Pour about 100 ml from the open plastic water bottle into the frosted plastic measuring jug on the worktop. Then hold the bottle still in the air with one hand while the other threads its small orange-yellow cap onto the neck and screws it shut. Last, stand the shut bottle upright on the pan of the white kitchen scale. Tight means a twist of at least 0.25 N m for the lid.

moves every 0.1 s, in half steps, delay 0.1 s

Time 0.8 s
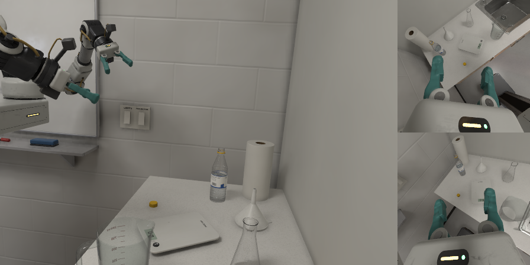C512 R440523425571547552557505418072e351440408 L438504498562566457425534444072e366522563

R497544499e502544499 L497544499e500546500
R497540497e498542501 L497540499e500542500
R497540499e500542500 L495540498e500542500
R497540499e498542501 L495538498e500542500
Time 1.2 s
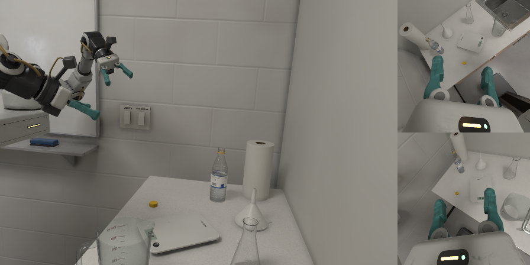C512 R440532425571547553557505418072e352450407 L438514498562566457425534444072e365532563

R497540497e498542501 L497540499e500540500
R497538499e498542501 L499538498e500540500
R497542499e502542499 L497542499e500544500
R497540499e500542500 L497540497e500542500
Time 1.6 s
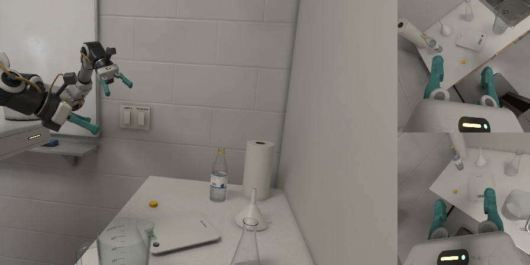C512 R440541425571547553557505418072e352458407 L438522498562566457425534444072e365541563

R497540499e498542501 L497538497e500540500
R497540499e500542500 L497538499e500540500
R499538496e500542500 L497540499e500542500
R497542497e500542500 L497542499e500544500
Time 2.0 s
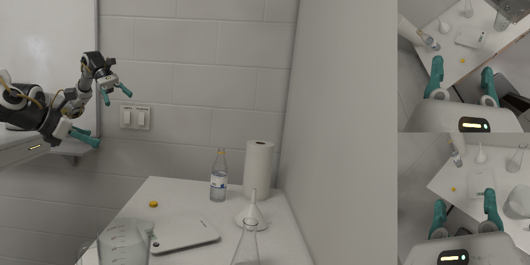C512 R440550425571547552557505418072e352467407 L438531498562566457425534444072e365549563

R497542499e500542500 L499540498e500542500
R497542499e500542500 L497540499e500542500
R499540498e498542501 L497540499e500542500
R499538498e498542501 L497540499e500542500
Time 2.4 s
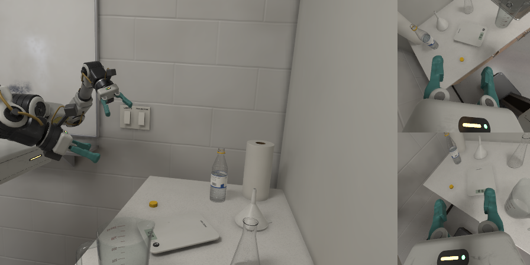C512 R440559425571547552557505418072e352476407 L438540498562566457425534444072e365558563

R497540499e498542501 L497540497e500542500
R497540499e500542500 L497540497e500542500
R497540499e500542500 L497538499e500540500
R497538499e498542501 L499538498e502540499
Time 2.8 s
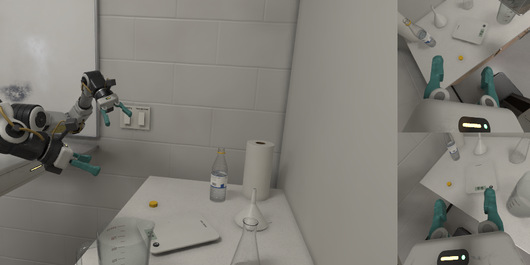C512 R440566425571547553557505418072e352483408 L438548498562566457425534444072e365565563

R497534499e492542501 L499534498e504536501
R497526499e488538502 L497526499e504530501
R499516498e492524503 L497514499e503520501
L497504499
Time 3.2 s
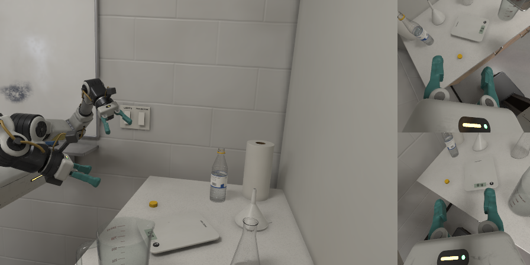C512 R440573425571547553557505418072e350491408 L438555498562566457425534444072e366573563

hold
hold
hold
R503502508496496499500 L512502504497496497500
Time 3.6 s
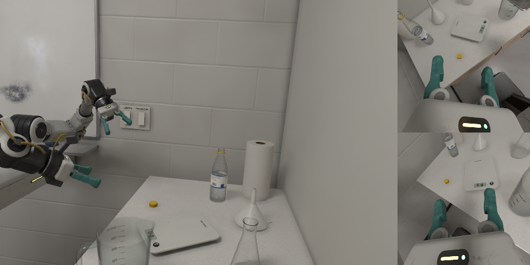C512 R440573425571547553557505418072e350493408 L438555498562566457425534444072e366573563

R509506520489490498500 L529504511492490495500
R520510531482482498500 L547506517487484494500
R526514542478476497500 L555506523485480493500
R527516545473474497500 L559506523484480491500
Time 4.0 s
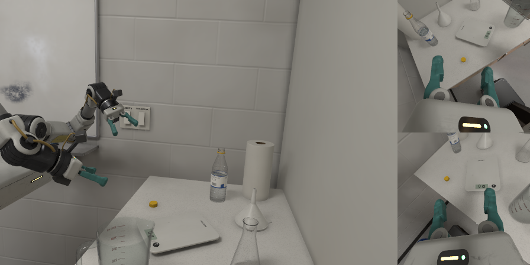C512 R444575430567551554564497424072e353493408 L445556501567561458431532436072e366576563

R526516548473474495500 L560506525483478489500
R524514549473474495500 L560506525481478490500
R520514548473472497500 L559506523481478490500
R515514548473472497500 L559506523484478491500e519526487
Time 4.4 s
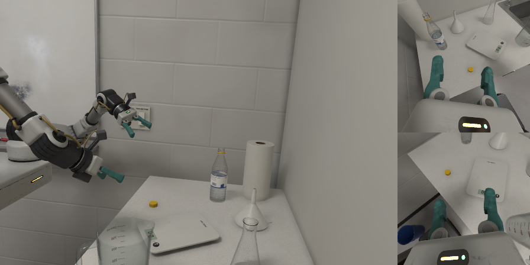C512 R450579441557560555578482440072e361495408 L458558506577551461443527422072e368580561

R513516548473474495500 L560506525484478491500e519524487
R513516548473474495500 L560506525483478489500e517522488
R511514547473474497500 L558506524483478489500e519520487
R508514546473474497500 L558506524481478490500
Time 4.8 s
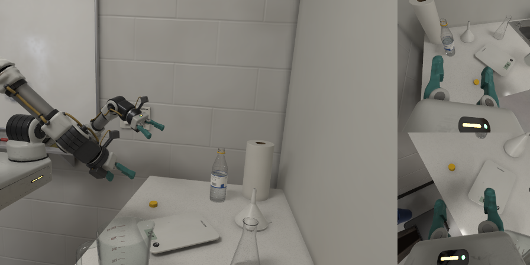C512 R453583453547571552588469464072e369498411 L473560512586540469459519411072e373585558

R508514544473474495500 L560504525481478490500
R510514545473472495500 L560504525484478491500
R512514545473472497500 L558506524484480491500
R512514545471474498500 L558506524483480489500
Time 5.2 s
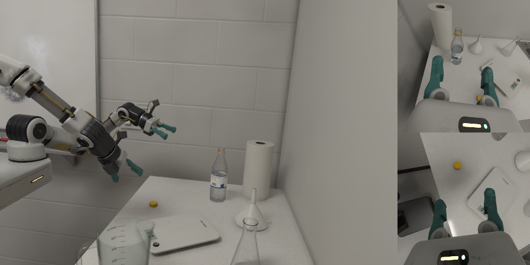C512 R456586462540579547591462486072e373500416 L484561517592533477472511405072e377587556

R514514544471474496500 L556506524483478489500
R515514546473474495500 L545504520486482492500e528516477
R516514545473472495500e519530563 L533502514489486493500
R518514544473474495500e513536572 L515498507
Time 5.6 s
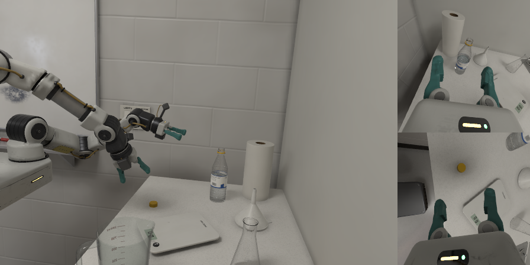C512 R460590473533587536590460515072e378506429 L496562522596525486486501401072e383590551

R517514547473474495500e511542572
R517516547473474495500e513548570
R518520544473474497500e512556568
R516538537478476497500e513562564
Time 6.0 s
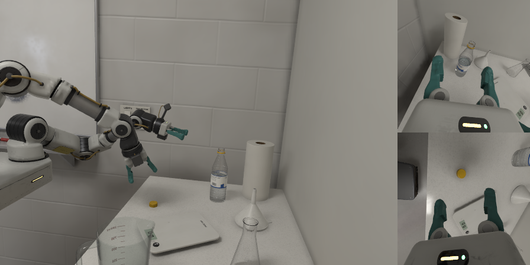C512 R464593482530592525585462537072e380513440 L497562523596524487487500401072e383591551

R511554530483482495500e511562553
R506556517490490497500e507550538
R501544504e504534524
R497524497e502516512
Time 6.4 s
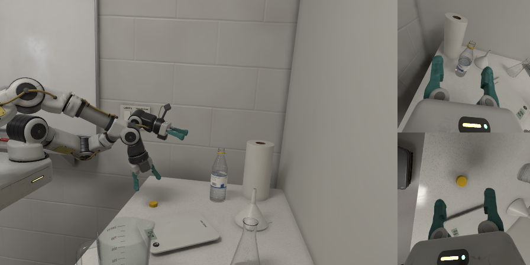C512 R466604487529594518580466550072e383526452 L497562523596524487487500401072e383591551

hold
hold
hold
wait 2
L497496497
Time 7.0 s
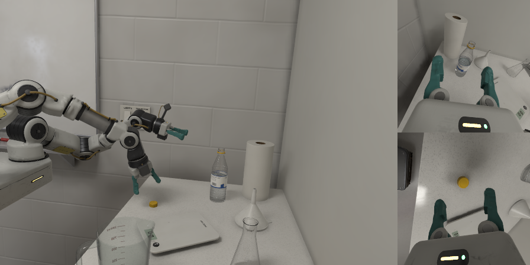C512 R466606487529594518580466550072e382526452 L497562523596524487487500401072e383591551

R496496495 L496496495
hold
L497496497
hold
hold
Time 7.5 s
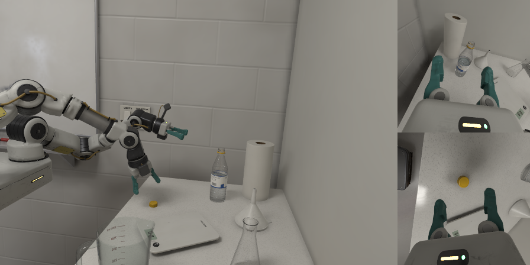C512 R466605487529594518580466550072e382526452 L497562522596524487487500401072e384591551

hold
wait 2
R499508498498500505500
R501520502493500511500
R503532503488498519500e530568517
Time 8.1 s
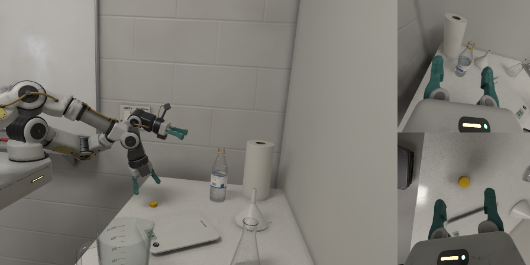C512 R466607487527595517581469550072e383527452 L497562522596524487487500401072e384591551

R504542505484498525500
R502544506484500525500
R503540501487500522500
R500534500492500514500
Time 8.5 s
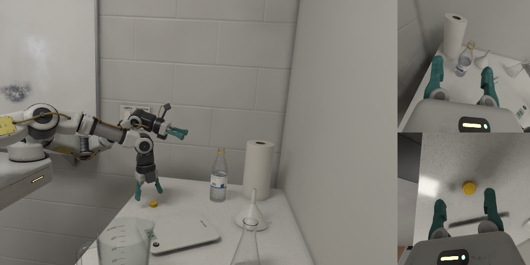C512 R467616488508600505584491553072e393548453 L497562522596524487487500401072e384591551

R497530499496500506500
R496526499
R496524499
R492514495501500502500
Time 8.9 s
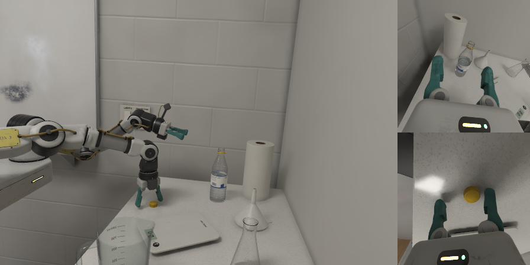C512 R467623488505600503584495553072e396556451 L497562522596524487487500401072e384591551

R488504491499500504500
R483498489496500506500
R483498489496500506500
R486496492
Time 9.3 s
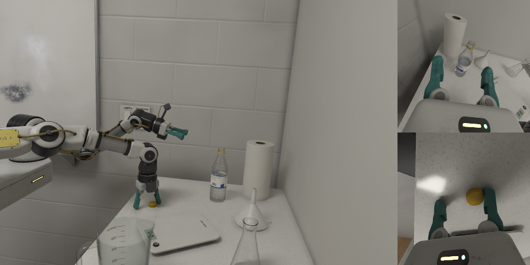C512 R465624487501600500585499553072e395555451 L497562522596524487487500401072e384591551

hold
hold
R497498497500500500460
R497498497500500500460
R497498497500500500460
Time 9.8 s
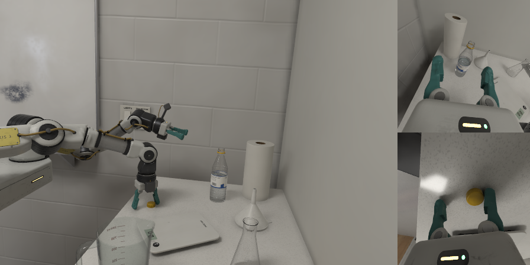C512 R465624487500600500585500553072e395555452 L497562522596524487487500401072e384591551

hold
R497498497500500500469
hold
hold
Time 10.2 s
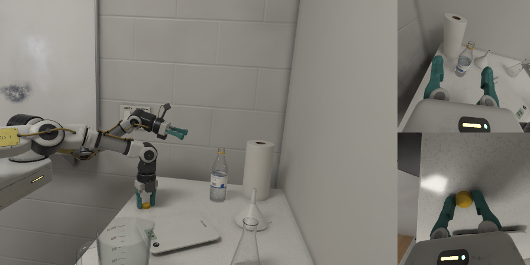C512 R464623486500600500585500553032e395555451 L497562522596524487487500401072e384591551

hold
hold
hold
hold
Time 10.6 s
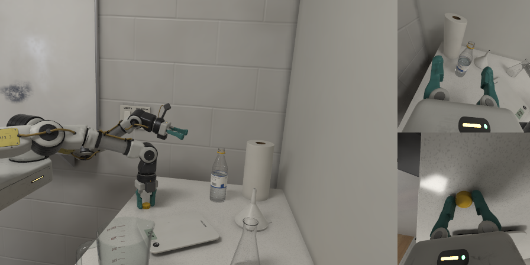C512 R465623486500600500585500553030e395555451 L497562522596524487487500401072e384591551

R497498499500500500492
hold
hold
hold
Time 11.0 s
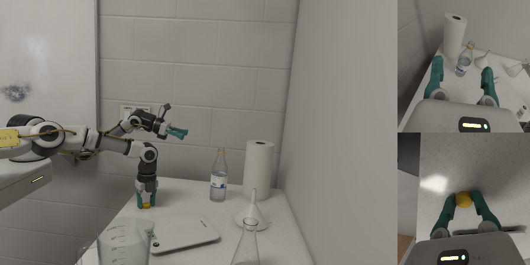C512 R465623487500600500585500553030e395556451 L497562522596524487487500401072e384591551

hold
hold
R494498496
hold
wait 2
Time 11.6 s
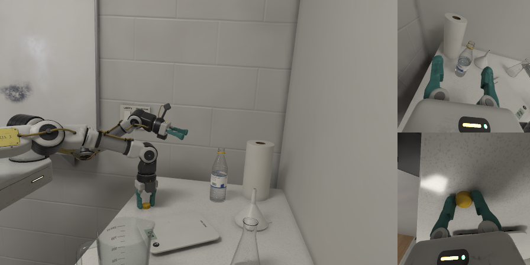C512 R464623486500600500585500553030e395555452 L497562522596524487487500401072e384591551

R492480496
R489458493
R485436488
R484422480499500498500e471438513
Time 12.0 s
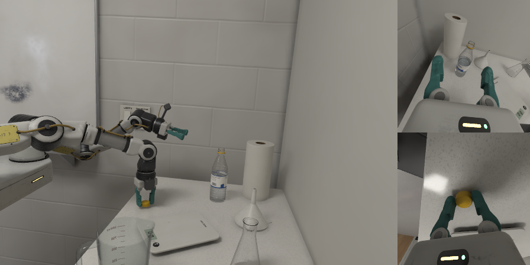C512 R463618486500600500585500553030e392547453 L497562522596524487487500401072e384591551

R486416467501498496500
R489414453500498494500
R493416439499498492500
R496418429500498489500
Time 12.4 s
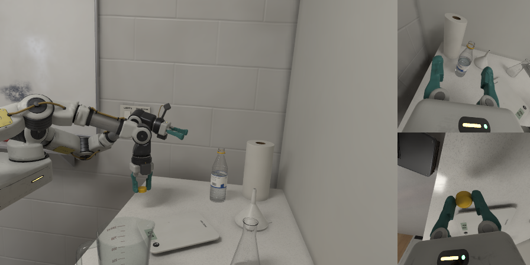C512 R461603480503600501584497554030e386535454 L497562522596524487487500401072e384591551

R496418425500498489500
R496420425500498489500
R497420427500498489500e469452479
R498418424500498489500e469456479 L499500498
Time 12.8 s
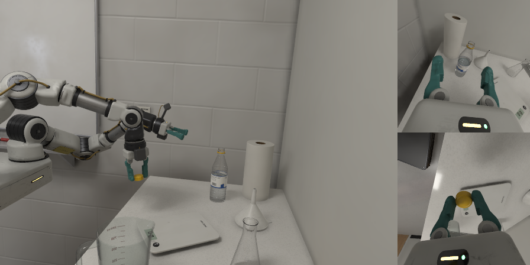C512 R461587466511599502583489555030e379519449 L497562522596524487487500401072e384591551

R498418424500498489500 L507508491499498498500
R498420424500500487500 L519518482501496496500
R498420424500500487500e474468475 L531530474500494494500
R498420424500498489500e477474477 L537536472499494492500
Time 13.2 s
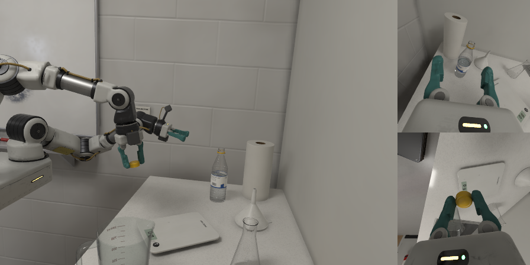C512 R461568449521598503581481556030e371508442 L500565520597522489489500401072e386593548

R498420424500498489500e481474471 L538540471500494489500
R498420424500498487500e483478476 L540540469500494489500
R497422429500498487500e485482478 L539540467498494490500
R496428436498498490500 L538540469498494490500
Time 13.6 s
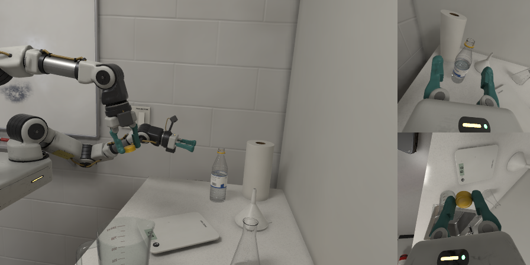C512 R461554435528596504578475557030e367504438 L508573515598517493492500400072e389597542

R496444448499500492500 L532534476499494492500
R498462465501500496500 L523522481500496494500
R498480482 L511510490
hold
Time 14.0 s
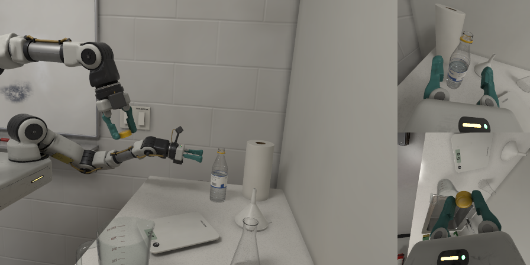C512 R461542424534594505576470558030e365501433 L515580510599511496496500400072e393601535

hold
hold
hold
hold
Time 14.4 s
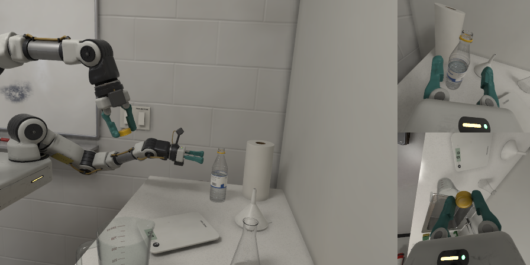C512 R461542424534594504576470558030e365501433 L515581510599511496496500400072e393601534

R497498497
R497498497
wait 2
L506512498
L515530501
L526548501
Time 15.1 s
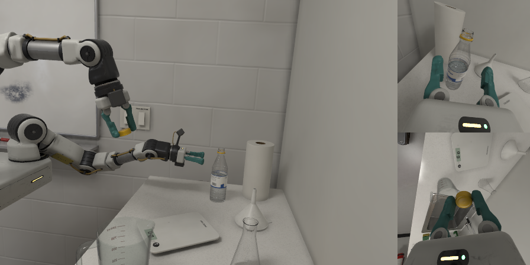C512 R461542424534594504576470558030e365501433 L517584510599511496496500400072e394601534

L532556501
L534554500e519494482
L534544500e524490483
L532532499e527488480
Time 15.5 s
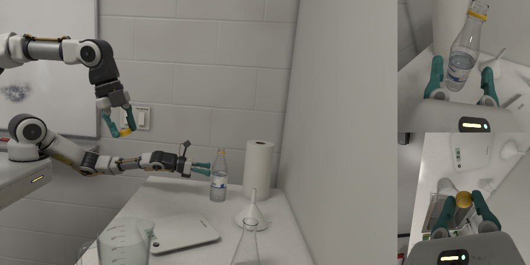C512 R461542424534594504576470558030e365501433 L524594510599511496496500400072e396601531

L531524497e526488478
L532516499e530482476
L533514498e532476476
L531512497e530474478
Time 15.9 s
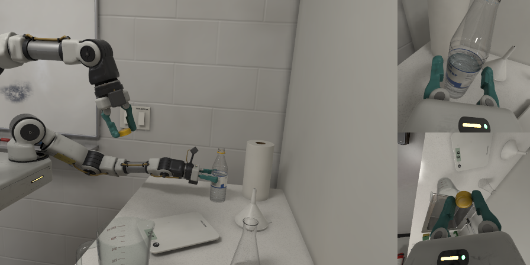C512 R461542424534594504576470558030e365500433 L532600510599511496496500400072e403597525

L526510497e529476479
L514504497e518486485
L502498499e506494494
Le501498497
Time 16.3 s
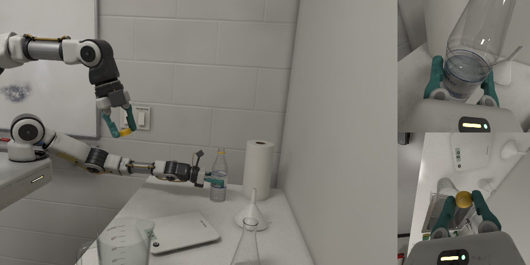C512 R461542424534594504576470558030e365501433 L536602510599511496496500400072e407594523

L497496499500498500484
L497496499
hold
hold
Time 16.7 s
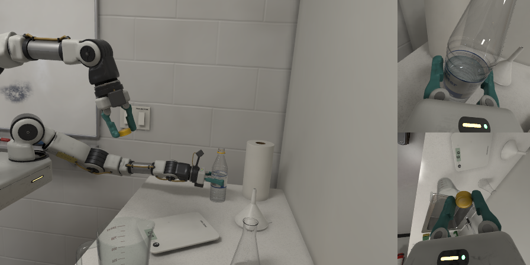C512 R461542424534594504576470558030e365500433 L536602510599511497497500400072e407594522

hold
hold
L497498499
hold
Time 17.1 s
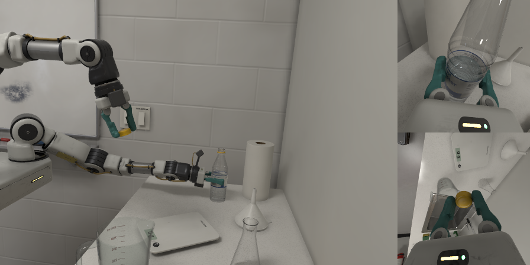C512 R461542424534594504576470558030e365500433 L536601510599511497497500400060e407594522

hold
L497498499502500499495
hold
hold
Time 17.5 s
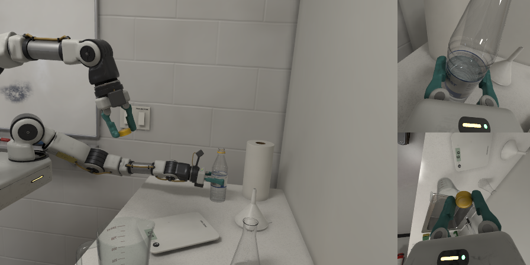C512 R461542424534594504576470558030e365500433 L536602510599510497497500400060e407595522

hold
hold
hold
L498478501
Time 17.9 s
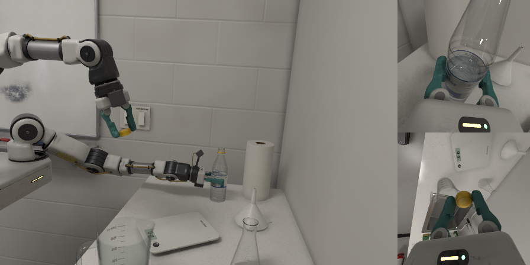C512 R461542424534594504576470558030e365500433 L536602510599510497497500400059e407595522

L497458499
L493442486503502497500
L484442468507506495500
L472454442513510495500
